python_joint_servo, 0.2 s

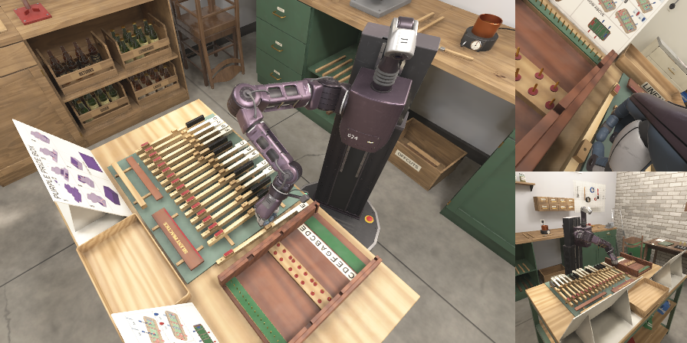R joints 109 45 -128 120 51 -71 111, 494 -183 56, 0 1 -100, 91 -41 -1, 0, tips 15 30 91, 16 44 92, 5 36 63, -8 34 55, -18 33 50. Torso joints 564. Base. Camera 967 8 967, -56 -27 -78, -44 90 0
arm.servo_j([1.905, 0.787, -2.233, 2.099, 0.888, -1.234, 1.943])
arm.gripper.move(0.000)
arm.move_thumb(0.015, 0.030, 0.091)
arm.move_index(0.016, 0.044, 0.092)
arm.move_middle(0.005, 0.036, 0.063)
arm.move_ring(-0.008, 0.034, 0.055)
arm.move_little(-0.018, 0.033, 0.050)
torso.move(0.564)
base.move(0.000, 0.000, 0.000)

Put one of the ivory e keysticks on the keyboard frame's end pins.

arm.servo_j([1.900, 0.762, -2.237, 2.087, 0.900, -1.260, 1.944])
arm.gripper.move(0.022)
arm.move_thumb(0.014, 0.015, 0.091)
arm.move_index(0.013, 0.064, 0.091)
